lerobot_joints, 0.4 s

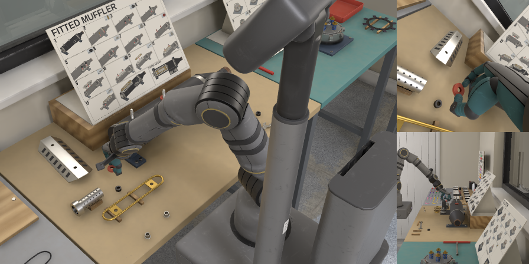R joints -68 19 -46 124 -36 18 75, 462 129 897, 0 0 -100, 96 -27 0, 10, tips 15 23 90, 15 54 91, 6 37 55. Torso joints 523. Base. Camera -328 648 1828, 51 -55 -66, -74 -68 0
{"j1.pos": -68.4, "j2.pos": 19.1, "j3.pos": -45.9, "j4.pos": 123.6, "j5.pos": -36.1, "j6.pos": 18.2, "j7.pos": 75.4, "grip.pos": 12, "thumb_x.pos": 14.8, "thumb_y.pos": 23.3, "thumb_z.pos": 90.5, "index_x.pos": 14.8, "index_y.pos": 54.2, "index_z.pos": 91.4, "middle_x.pos": 5.6, "middle_y.pos": 37.2, "middle_z.pos": 54.5, "t1.pos": 523.4, "forward.pos": 0.0, "left.pos": 0.0, "turn_left.pos": 0.0}

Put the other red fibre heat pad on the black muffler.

{"j1.pos": -38.3, "j2.pos": 13.0, "j3.pos": -31.5, "j4.pos": 117.1, "j5.pos": -19.8, "j6.pos": 18.4, "j7.pos": 39.3, "grip.pos": 0, "thumb_x.pos": 14.7, "thumb_y.pos": 28.8, "thumb_z.pos": 88.4, "index_x.pos": 15.7, "index_y.pos": 47.7, "index_z.pos": 89.5, "middle_x.pos": 5.6, "middle_y.pos": 37.6, "middle_z.pos": 53.5, "t1.pos": 523.4, "forward.pos": 0.0, "left.pos": 0.1, "turn_left.pos": 0.0}
